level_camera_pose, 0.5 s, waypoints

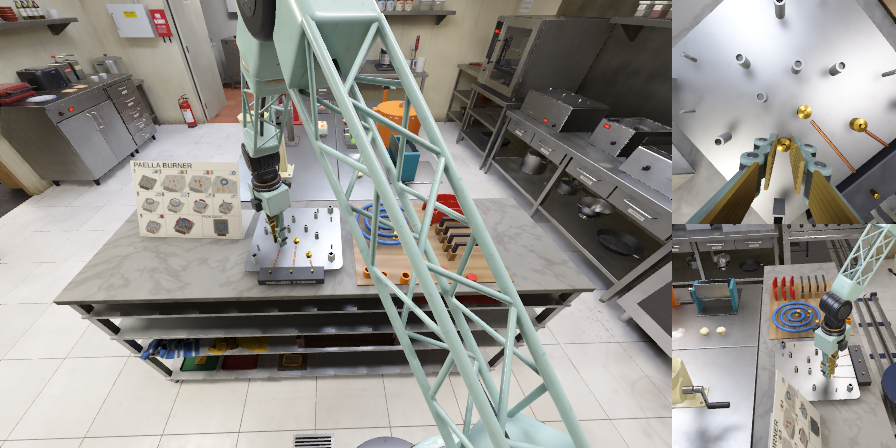R -211 665 661, 1 100 0, 68 0 -73, 20. Camera 726, 0 67 75, 100 0 0
R447666415501600500568500427020

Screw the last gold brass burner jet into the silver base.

R447667415501600500490500401000
